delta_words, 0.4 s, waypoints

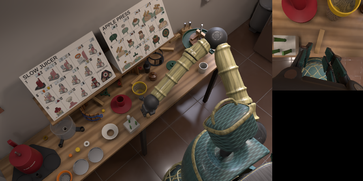R -5 1465 685, -10 97 21, 90 0 43, 42. Base. Camera 2323, -5 87 50, 100 5 0

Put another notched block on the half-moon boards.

R right 1 down 63 away 3 ccw 1 close 12 B500500500
